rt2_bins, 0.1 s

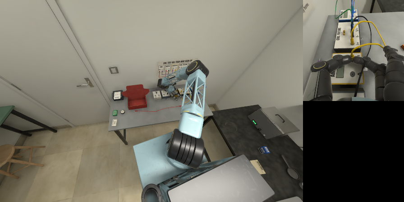R 710 -403 70, -12 -75 -65, -97 22 -8, 3, tips 0 -17 161, 30 95 177, 0 9 161, -30 99 175. Camera 9 179 1027, 56 -20 -80, -33 -94 0

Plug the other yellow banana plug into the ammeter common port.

0 128 128 128 128 128 128 255 128 128 128 128 128 128 128 128 128 128 128 128
